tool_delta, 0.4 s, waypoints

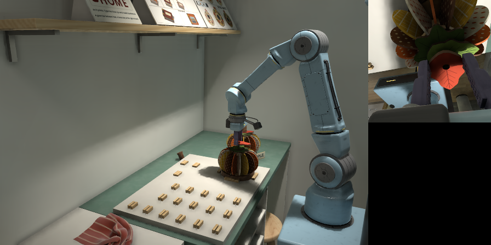R 214 414 1234, 1 100 1, 46 -1 89, 39. Base. Camera 581, 0 26 97, 100 0 0

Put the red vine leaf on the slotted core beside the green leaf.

R500498505500500500491 B500500500
